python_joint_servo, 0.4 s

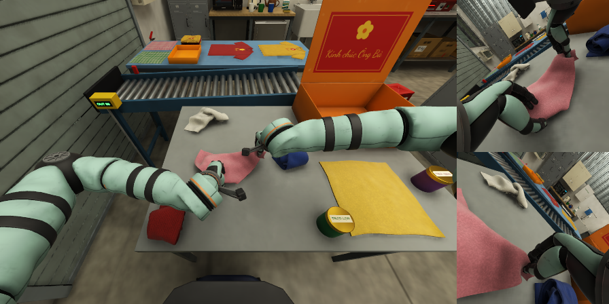R joints 102 56 -92 114 70 -80 117, 565 -107 55, 5 0 -100, 100 0 5, 0, tips 11 30 104, 18 42 105, 4 44 107. L joints 80 41 -77 129 62 -117 153, 467 19 35, 18 -22 -96, -98 -14 -16, 29, tips 13 -18 104, 18 -60 105, 3 -60 105. Torso joints 150. Base. Head 0 36. Camera 212 0 475, 64 0 -77, 0 -100 0
right.servo_j([1.775, 0.982, -1.613, 1.985, 1.229, -1.404, 2.041])
right.gripper.move(0.000)
right.move_thumb(0.011, 0.030, 0.104)
right.move_index(0.018, 0.042, 0.105)
right.move_middle(0.004, 0.044, 0.107)
left.servo_j([1.395, 0.718, -1.340, 2.254, 1.076, -2.038, 2.671])
left.gripper.move(0.029)
left.move_thumb(0.013, -0.018, 0.104)
left.move_index(0.018, -0.060, 0.105)
left.move_middle(0.003, -0.060, 0.105)
torso.move(0.150)
base.move(0.000, 0.000, 0.000)
head.move(0.001, 0.621)

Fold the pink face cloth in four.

right.servo_j([1.775, 0.982, -1.613, 1.984, 1.229, -1.404, 2.041])
right.move_thumb(0.019, 0.070, 0.079)
right.move_index(0.016, 0.018, 0.089)
right.move_middle(0.004, 0.026, 0.096)
left.servo_j([1.379, 0.711, -1.377, 2.232, 1.016, -1.998, 2.665])
left.move_index(0.018, -0.060, 0.106)
